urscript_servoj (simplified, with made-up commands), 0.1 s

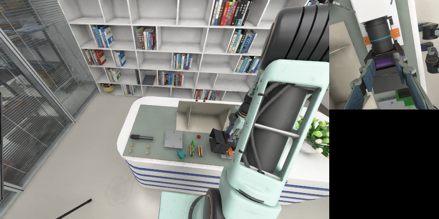R joints 10 29 -18 116 16 36 51, 429 -181 181, 2 0 -100, -100 0 -2, 42. Torso joints 384. Base. Camera 1 143 787, 69 7 -72, 11 -99 0
servoj([0.1671, 0.5131, -0.3169, 2.0222, 0.2763, 0.6308, 0.8979])
rq_move(177)
set_torso([0.384])
set_base([0.000, 0.000, 0.0000])

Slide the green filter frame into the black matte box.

servoj([0.1230, 0.4578, -0.3447, 2.0334, 0.2433, 0.6680, 0.9418])
